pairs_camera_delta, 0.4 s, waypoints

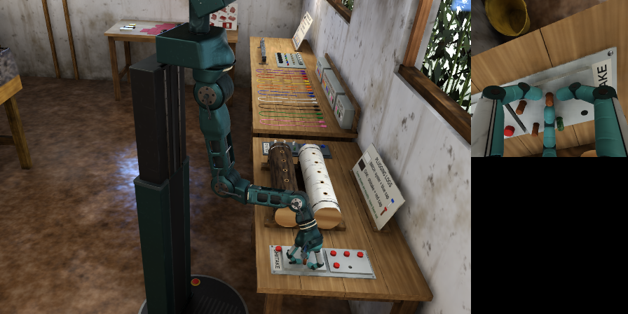R 247 379 1412, -5 86 51, -63 -42 65, 25, tips 0 -21 137, 18 10 136, -18 11 137. Base. Camera 1063, 5 -86 -51

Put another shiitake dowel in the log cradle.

position x=+0 y=+0 z=+0 grip=-10 thumb thumb_x=+0 thumb_y=+6 thumb_z=+0 index index_x=-4 index_y=-2 index_z=+0 middle middle_x=+4 middle_y=-3 middle_z=+0 | base forward=+0 left=+0 turn_left=+0.0
